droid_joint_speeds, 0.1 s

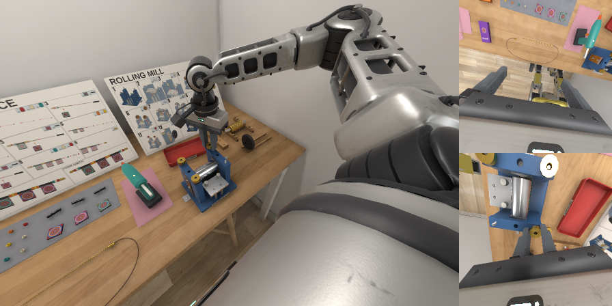R joints 110 53 -115 111 -82 77 -59, 415 -233 133, 0 1 -100, 92 39 0, 22. L joints 136 51 -102 111 -54 102 -119, 342 207 351, 0 0 -100, 0 -100 0, 110. Torso joints 390. Base. Head -40 46. Camera 102 -51 464, 53 -45 -72, -64 -77 0

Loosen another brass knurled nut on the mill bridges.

[-0.13, 0.03, 0.16, -0.01, -0.04, 0.09, -2.04, 1.00, 0.00, 0.00, 0.00, 0.00, 0.00, 0.00, 0.00, 0.00, 0.000, 0.000, 0.000, 0.00, 0.00, 0.00]
